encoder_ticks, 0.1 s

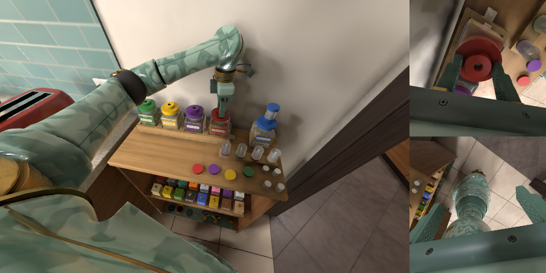R joints 160 74 -110 124 -116 151 -159, 299 -340 323, 0 -1 -100, -49 -87 1, 110. L joints 90 30 -69 83 131 -135 41, 553 176 144, 0 1 -100, -87 -49 0, 46. Torso joints 310. Base. Head 27 48. Camera 147 36 464, 59 31 -74, 46 -89 0
3871,2895,800,3463,733,3763,243,110,3071,2385,1267,2994,3535,511,2511,46,310,0,0,2048,2359,2595

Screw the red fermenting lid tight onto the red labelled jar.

3874,2894,799,3461,732,3767,240,110,3114,2397,1203,2992,3538,576,2779,46,308,0,0,2048,2358,2594
